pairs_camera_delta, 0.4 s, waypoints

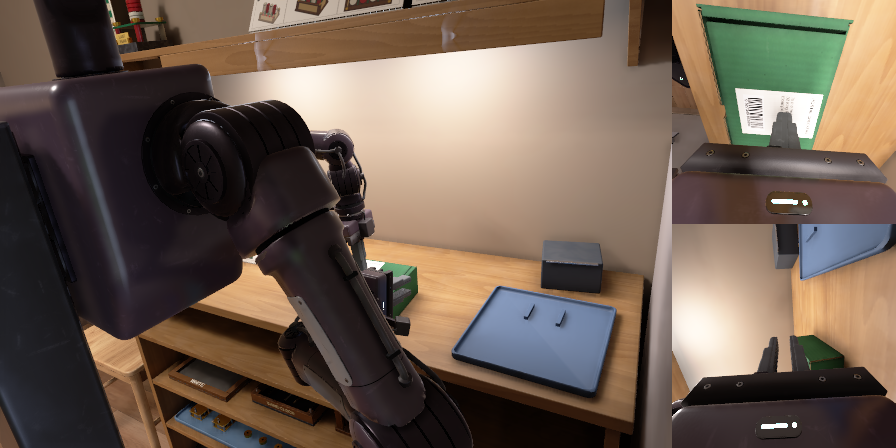R 131 121 913, 64 -18 75, 3 98 21, 16. L 60 96 1104, 21 93 30, 53 -36 77, 0. Base. Camera 1368, -12 -93 -35

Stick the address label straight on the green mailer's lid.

R: position x=+21 y=+1 z=-10 rotation rx=-0.1 ry=+0.0 rz=+0.1 | L: position x=-13 y=+7 z=-21 rotation rx=-0.3 ry=+0.1 rz=+0.2 grip=+1 | base forward=+0 left=+0 turn_left=+0.0
